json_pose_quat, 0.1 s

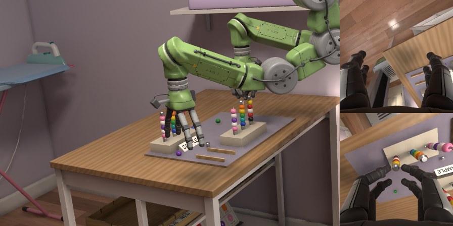R 439 -69 153, -1 0 -100, 38 93 0, 20, tips 18 -18 146, 18 18 146, -18 19 146, -18 -18 146. L 409 435 157, 0 0 -100, 84 -54 0, 126, tips 18 74 147, 18 -74 147, -18 -74 147, -18 74 147. Base. Camera -432 1773 676, 53 -80 -27, -85 -52 -11
{"right": {"position": [0.439, -0.069, 0.153], "rotation": [0.003, -0.193, -0.981, 0.000], "gripper": 0.020, "thumb": [0.018, -0.018, 0.146], "index": [0.018, 0.018, 0.146], "middle": [-0.018, 0.019, 0.146], "ring": [-0.018, -0.018, 0.146]}, "left": {"position": [0.409, 0.435, 0.157], "rotation": [0.001, 0.878, 0.480, -0.003], "gripper": 0.126, "thumb": [0.018, 0.074, 0.147], "index": [0.018, -0.074, 0.147], "middle": [-0.018, -0.074, 0.147], "ring": [-0.018, 0.074, 0.147]}, "base": [0.000, 0.000, 0.000]}

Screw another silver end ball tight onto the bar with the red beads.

{"right": {"position": [0.440, -0.060, 0.154], "rotation": [0.000, 0.054, -0.999, 0.001]}, "left": {"rotation": [0.002, 0.878, 0.480, -0.002]}}
